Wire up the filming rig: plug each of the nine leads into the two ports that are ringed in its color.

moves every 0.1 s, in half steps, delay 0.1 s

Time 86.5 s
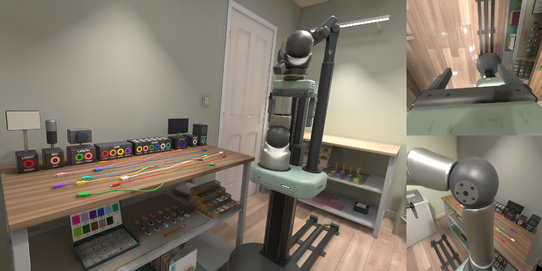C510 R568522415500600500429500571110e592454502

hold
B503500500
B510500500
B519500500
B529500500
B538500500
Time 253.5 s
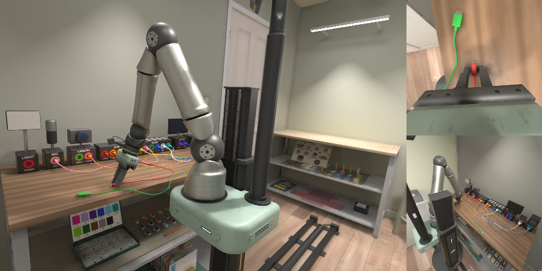C510 R419596446467591473436500577024e464462431

hold
hold
hold
R500486500
R501464498500502500500
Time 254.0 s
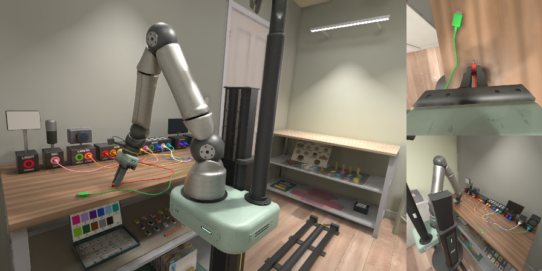C510 R419596446468591473436500577011e464462431

R489446498500512500500
R469438499500524500500
R447444501500532500500
R427460502500536500500
R413478505500538500500
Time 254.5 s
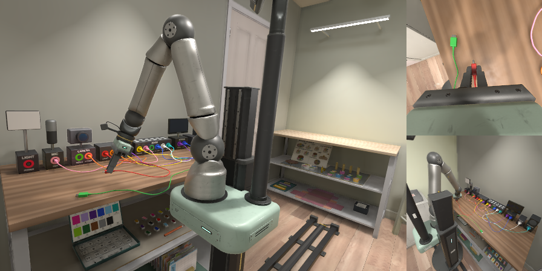C510 R410581446463591480452500588011e478457427

R410488505500540500500e459516468
R410494505500540500500
R407498506499538502500
R409498507499538502500
R409498507502538501500
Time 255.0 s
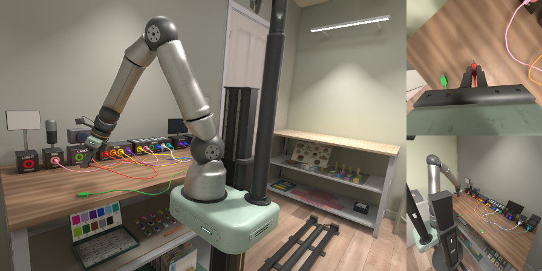C510 R385579448458591494487500599011e466461419

R410498505502538501500
R409500507500538500500
R409498507499538502500e436562433
R410498505501538503500e436570433
R410500505502538501500e438576445
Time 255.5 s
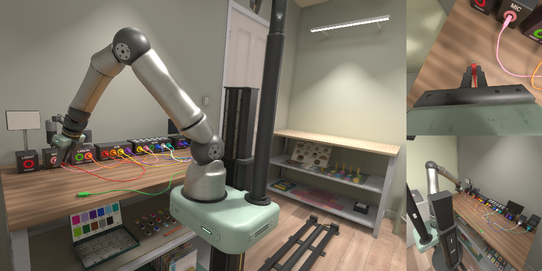C510 R360579450459591509523500597011e449475404

R410502510500540500500e437584458
R409506514499540502500e433592470
R411510518499538502500
R417518524502536501500
R424526531502536501500
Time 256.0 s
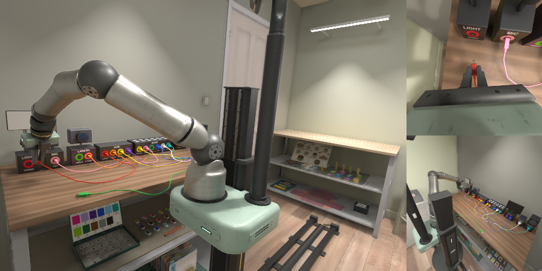C510 R336580453466591524556500583011e431499393

R438530531499530502500
R456530531499516502500
R476518522501506503500
R489508509
R497500501
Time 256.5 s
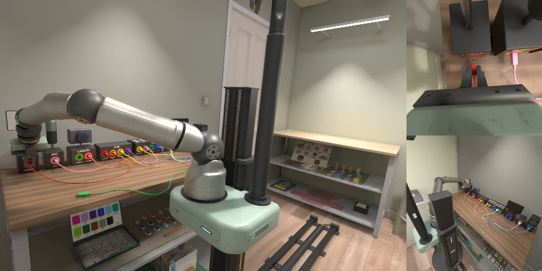C510 R323587461470591530570500571011e420517401

hold
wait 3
R502498501
hold
hold
hold
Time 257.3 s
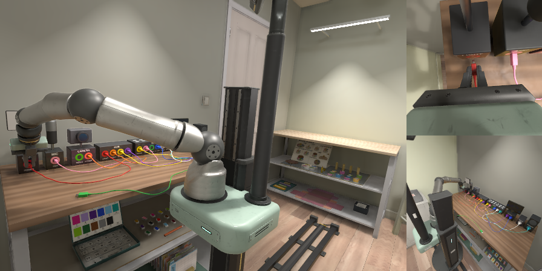C510 R323587461470590530570500571011e420517401

R497500501
R496500502
R493500507
R491500511
R487502513
R486502514
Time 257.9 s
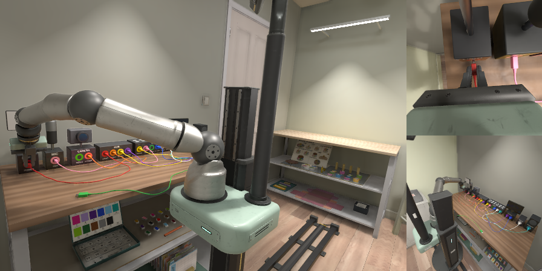C510 R322587462470591530570500571011e419518403

R481500518
R481498518501500503500
R482500517
hold
R492498504
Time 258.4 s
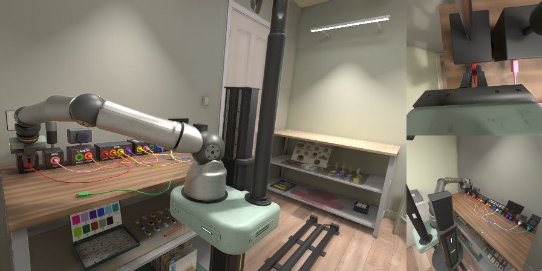C510 R320587463472592529570499571011e417520407

R499498497
R501498498
R501498498
R501498498
hold
R501498498500500500510
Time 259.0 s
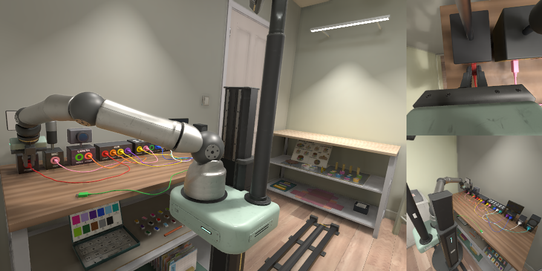C510 R320587463470591530570500571011e418519405

hold
hold
hold
R503498499
R511482491500498500500
